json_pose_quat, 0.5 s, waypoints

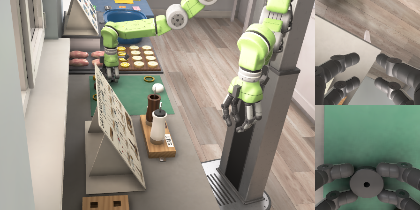R 518 -357 5, 0 0 -100, 2 100 0, 25, tips 19 -23 130, 18 18 130, -18 20 130, -18 -20 131. L 384 501 288, 0 0 -100, -26 97 0, 21, tips 18 18 147, 18 -18 147, -18 -18 146, -18 18 147. Base. Camera 994 1253 887, -36 -78 -51, -92 37 8
{"right": {"position": [0.518, -0.357, 0.005], "rotation": [0.000, -0.011, -1.000, -0.001], "gripper": 0.025, "thumb": [0.019, -0.023, 0.130], "index": [0.018, 0.018, 0.130], "middle": [-0.018, 0.020, 0.130], "ring": [-0.018, -0.020, 0.131]}, "left": {"position": [0.384, 0.501, 0.288], "rotation": [0.002, 0.132, -0.991, -0.001], "gripper": 0.021, "thumb": [0.018, 0.018, 0.147], "index": [0.018, -0.018, 0.147], "middle": [-0.018, -0.018, 0.146], "ring": [-0.018, 0.018, 0.147]}, "base": [0.000, 0.000, 0.000]}

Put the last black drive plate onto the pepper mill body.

{"right": {"position": [0.514, -0.325, 0.049], "rotation": [0.000, -0.033, -0.999, -0.001], "gripper": 0.020, "thumb": [0.019, -0.022, 0.129], "index": [0.018, 0.015, 0.128], "middle": [-0.018, 0.015, 0.128], "ring": [-0.018, -0.015, 0.128]}, "left": {"index": [0.018, -0.019, 0.146], "middle": [-0.018, -0.017, 0.146]}}
